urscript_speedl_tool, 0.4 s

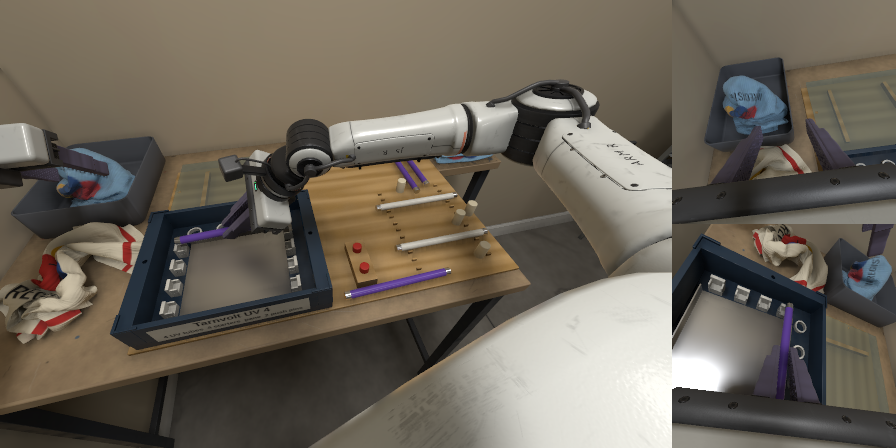R -206 389 353, -66 74 11, -23 -34 91, 14. L -469 288 399, -16 71 69, 97 0 23, 70. Base. Head -28 47. Camera 1273, 0 73 68, 100 0 0

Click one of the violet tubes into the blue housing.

speedl(in_tool([-0.012, -0.008, 0.018, 0.00, 0.00, 0.00]), a=5) # right
rq_move(254) # right
speedl(in_tool([0.000, 0.000, 0.000, 0.00, 0.00, 0.00]), a=5) # left
rq_move(116) # left
set_base([0.000, 0.000, 0.000])
set_head([0.00, 0.00])
